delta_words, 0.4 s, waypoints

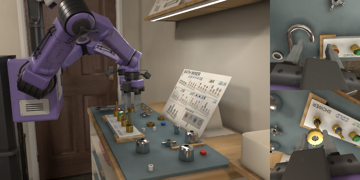R -13 253 1000, 0 100 0, -77 0 63, 40. L -64 271 1330, 0 100 0, 7 0 -100, 60. Base. Camera 395, 0 17 98, 100 1 0

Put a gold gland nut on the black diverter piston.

R left 12 down 4 near 3 ccw 21 close 10 L right 0 tipaway 0 B500500500
